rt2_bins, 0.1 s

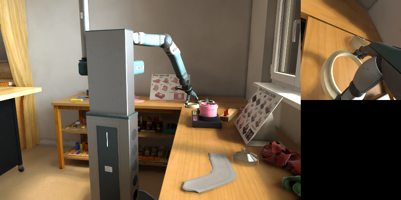R 654 -299 821, 1 0 -100, 88 -47 1, 96, tips 16 -18 120, 21 111 121, 3 110 124. Base. Camera -1208 -652 1224, 92 35 -19, 35 -93 -1

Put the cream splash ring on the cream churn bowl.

0 123 123 145 128 128 126 0 128 128 128 128 128 128 128 128 128 128 128 128
